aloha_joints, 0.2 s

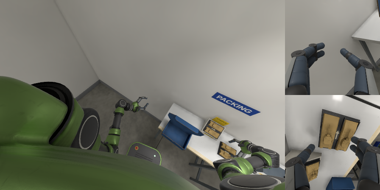R joints 59 24 57 35 -71 110, 398 -649 70, -9 8 -99, -99 -7 8, 93, tips 0 -56 146, 12 55 147, -12 54 147. L joints 17 -14 101 55 -84 -33, 500 139 200, 81 -57 -15, -49 -50 -71, 40, tips 0 29 146, 12 -28 146, -12 -28 146. Torso joints 812. Base. Camera 97 23 964, 50 19 -84, 35 -94 0
[0.295, -0.244, 1.760, 0.965, -1.474, -0.575, 0.32, 0.000, 0.029, 0.146, 0.012, -0.028, 0.146, -0.012, -0.028, 0.146, 1.037, 0.427, 0.991, 0.613, -1.241, 1.916, 0.74, 0.000, -0.056, 0.146, 0.012, 0.055, 0.147, -0.012, 0.054, 0.147, 0.812, 0.000, 0.000, 0.000]

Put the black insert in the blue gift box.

[0.296, -0.244, 1.759, 0.965, -1.474, -0.575, 0.32, 0.000, 0.029, 0.146, 0.012, -0.028, 0.146, -0.012, -0.028, 0.146, 1.050, 0.528, 0.838, 0.609, -1.471, 1.528, 1.00, 0.000, -0.073, 0.146, 0.012, 0.073, 0.147, -0.012, 0.073, 0.147, 0.812, 0.000, 0.000, 0.000]
